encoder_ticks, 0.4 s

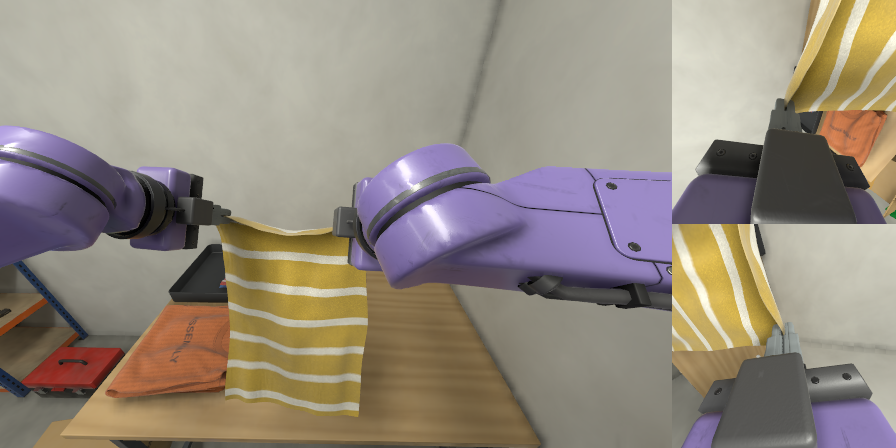R joints 161 33 73 119 -62 -80 21, 443 -31 1395, 85 14 -51, 53 -8 85, 5. L joints 167 61 60 124 -63 -81 -11, 473 195 1396, 84 -12 -53, -53 7 -85, 2. Torso joints 831. Base. Head 0 30. Camera 143 0 1572, 86 0 -50, 0 -100 0
3880,2422,2876,3398,1342,1132,2287,5,3944,2741,2735,3461,1331,1128,1919,2,831,0,0,2048,2048,2390

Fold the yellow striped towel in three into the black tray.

3881,2422,2877,3399,1343,1132,2287,0,3945,2741,2736,3462,1333,1127,1919,5,831,105,0,2042,2048,2390
